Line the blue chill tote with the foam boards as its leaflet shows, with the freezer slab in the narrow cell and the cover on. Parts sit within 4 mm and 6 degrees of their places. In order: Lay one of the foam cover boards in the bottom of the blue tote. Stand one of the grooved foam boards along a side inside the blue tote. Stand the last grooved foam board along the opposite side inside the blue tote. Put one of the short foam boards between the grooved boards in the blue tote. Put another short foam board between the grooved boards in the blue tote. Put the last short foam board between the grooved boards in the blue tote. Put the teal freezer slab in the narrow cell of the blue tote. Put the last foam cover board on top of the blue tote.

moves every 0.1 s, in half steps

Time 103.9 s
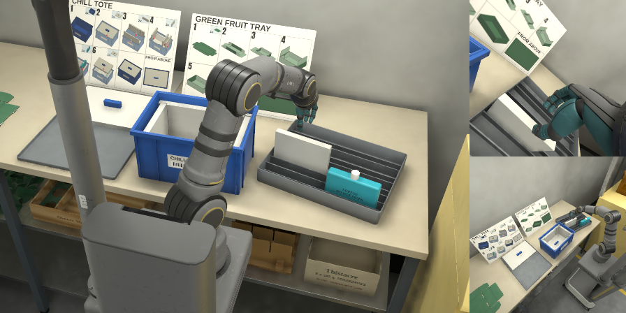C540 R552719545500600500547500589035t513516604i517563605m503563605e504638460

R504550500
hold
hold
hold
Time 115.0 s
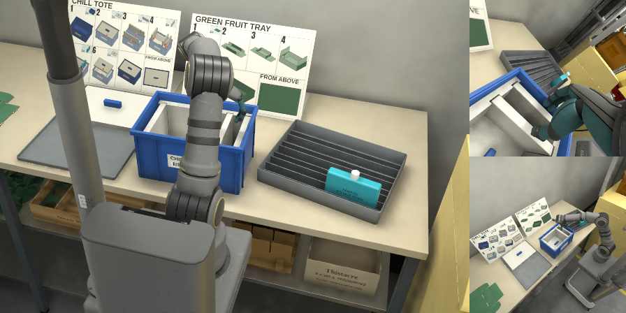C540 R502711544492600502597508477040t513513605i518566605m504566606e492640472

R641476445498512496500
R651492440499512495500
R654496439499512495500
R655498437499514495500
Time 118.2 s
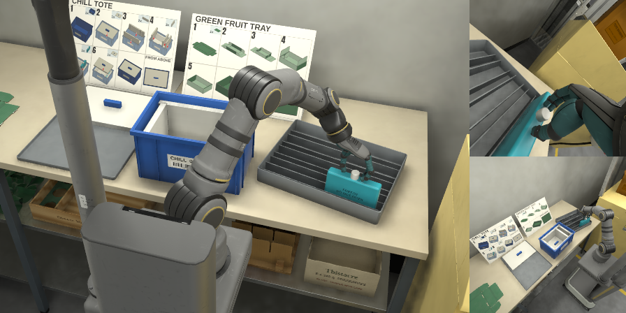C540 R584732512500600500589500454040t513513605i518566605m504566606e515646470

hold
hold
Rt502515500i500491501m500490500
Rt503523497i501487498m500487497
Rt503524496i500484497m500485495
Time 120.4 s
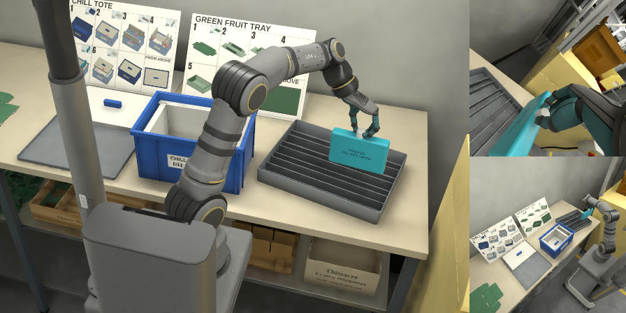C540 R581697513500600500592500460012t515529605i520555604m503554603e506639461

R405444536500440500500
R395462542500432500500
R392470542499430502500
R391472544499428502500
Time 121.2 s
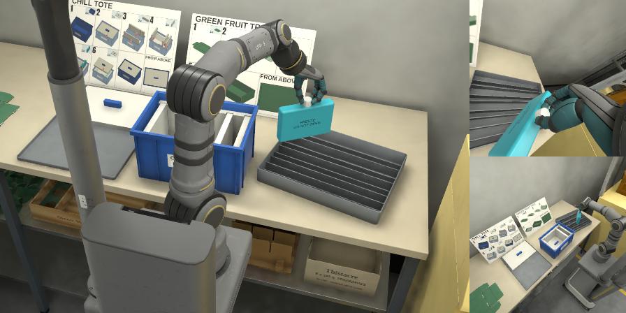C540 R546685526499600499594501535012t515529605i520555604m503554603e488632445

R391482544499428502500
R392486542499428502500
R391488544499428502500
R391490544501428503500
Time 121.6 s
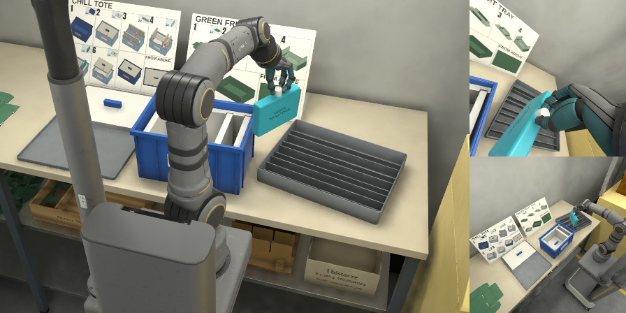C540 R528683533499600498572502569012t515529605i520555604m503554603e484632441

R391490544501430503500
R391494544501430503500
R396500544501432503500
R414510537499442502500
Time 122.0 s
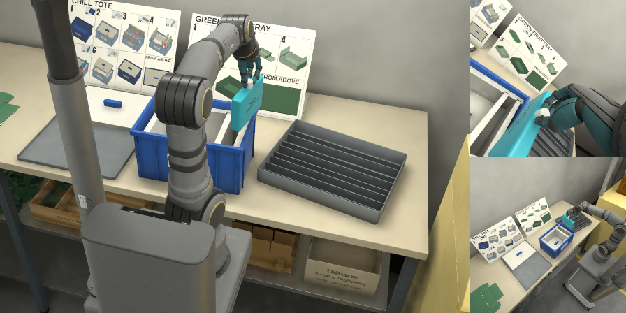C540 R510683540499600498539502592012t515529605i520555604m503554603e484632440

R439520526499458502500
R466518514500476500500
hold
R496502502
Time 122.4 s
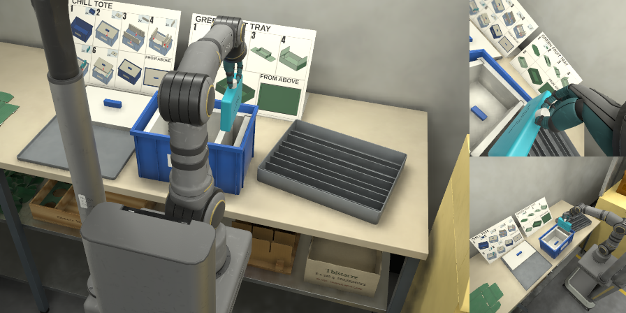C540 R502686543500600497521503598012t515529605i520555604m503554603e485632442

R502498501501500503500
R502498501
hold
hold
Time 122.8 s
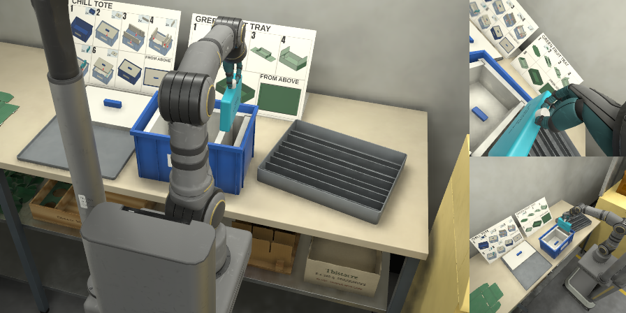C540 R502686543499600497521503598012t515529605i520555604m503554603e485632442

R502508501498500499500
R504520500498502499500
R504536500498504496500
R506544501498504496500
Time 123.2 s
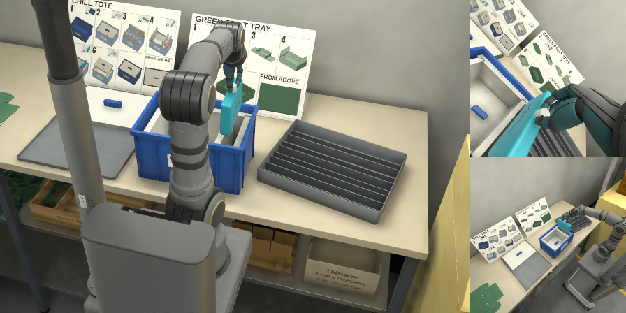C540 R502690543500600496522504597012t515529605i520555604m503554603e485632442

R503546502
R502544501
R502540501
R501540498
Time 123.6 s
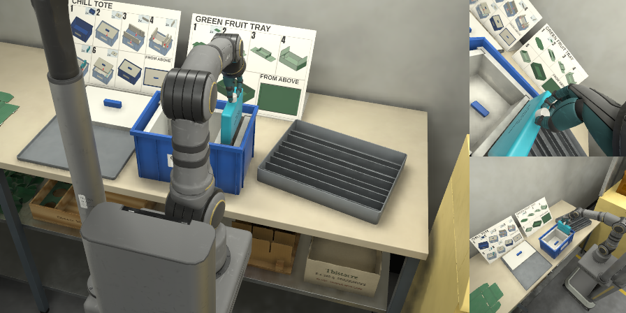C540 R502697544501600496523504597012t515529605i520555604m503554603e485632444

R503556499
R502574501
R502590501
R500596500
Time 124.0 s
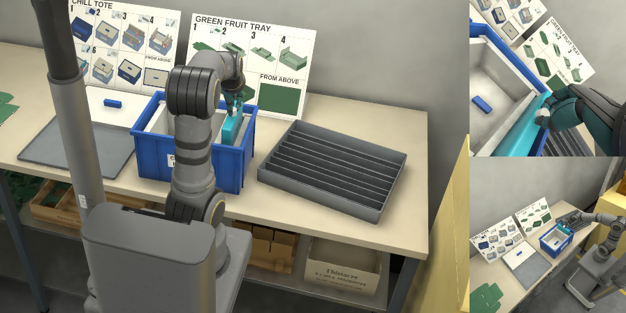C540 R503710544501600496523504597012t515529605i520555604m503554603e487633447

R500596500
R500592500
R500572500
R501552498
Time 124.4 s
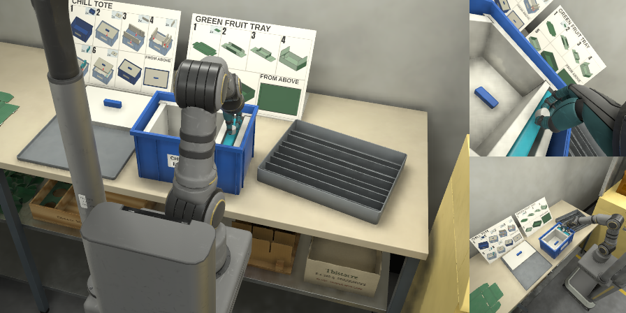C540 R503724544501600496523504597012t515529605i520555604m503554603e490634454

R501530498
R501520498
hold
hold
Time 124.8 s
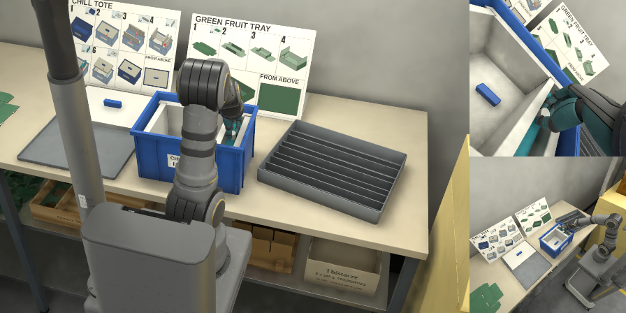C540 R502728544501600496523504597012t515529605i520555604m503553603e491634456

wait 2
R502502501t500514495i499492498m501493497
Rt500499500i500499500m500499500
Ri500501500m500501500
Rt500499500i500502500m500502500
Rt500499500i500502500m500503500
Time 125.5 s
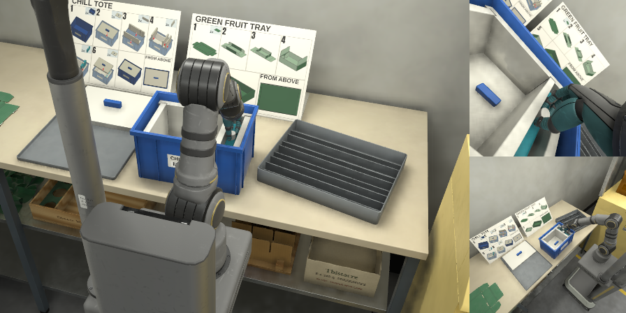C540 R502728544501600496523504597017t516527605i520557605m503555603e491634456

Rt500498500i500503500m500503500
Rt498489499i499508500m500508501
Ri498507500m500506501
Rt498493499i498504500m500504501
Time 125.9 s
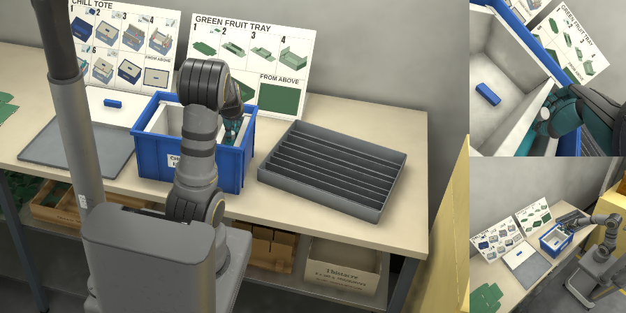C540 R503728544501600496523504597033t514518604i519564605m503562604e491634456

Rt498498500i499500501m500500502
Ri499497500m500499501
Ri500497500
R502492501
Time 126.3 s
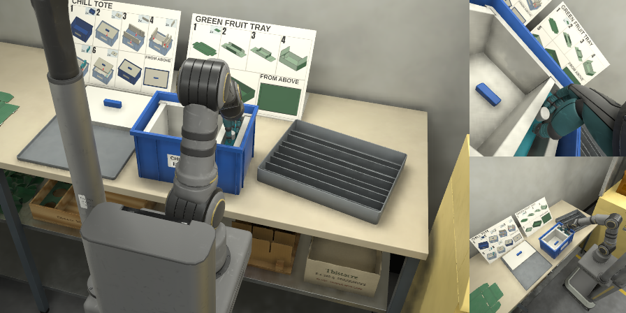C540 R502728544501600496523504597032t513517605i518562605m503561605e491634456

R502482501
R502454501
R502416501
R490394517
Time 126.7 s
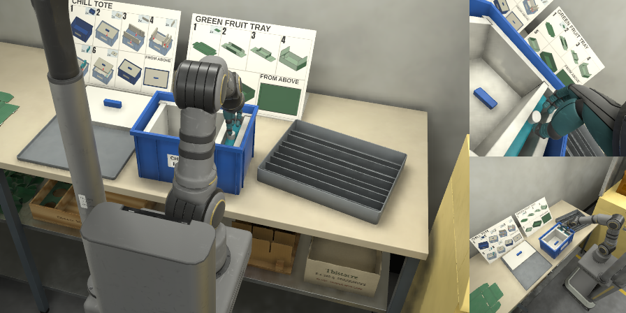C540 R503720544501600496523504597032t513517605i518561605m503561605e490634453

R466400547
R442428584
R426460614502502501500e525520583
R416482631
